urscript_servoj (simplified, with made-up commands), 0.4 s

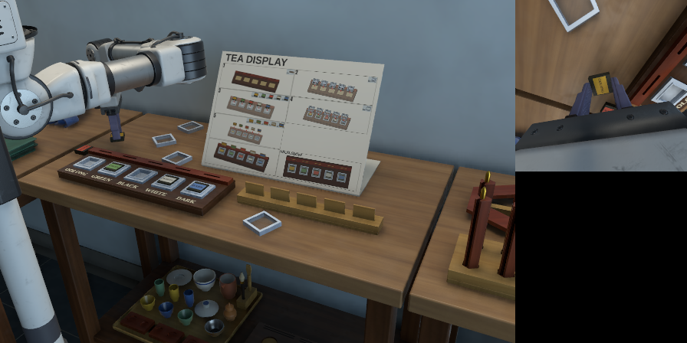R joints 11 88 -96 97 88 -84 130, 659 320 851, 0 0 -100, -69 -72 0, 36. Torso joints 647. Base. Camera -128 -781 1377, 70 54 -46, 59 -80 -4
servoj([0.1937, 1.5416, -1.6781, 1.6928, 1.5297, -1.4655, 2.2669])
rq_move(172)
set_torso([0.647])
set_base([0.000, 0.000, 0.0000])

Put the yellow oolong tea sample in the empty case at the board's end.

servoj([0.2299, 1.5787, -1.6515, 1.8021, 1.5605, -1.4953, 1.7557])
rq_move(193)
set_torso([0.650])
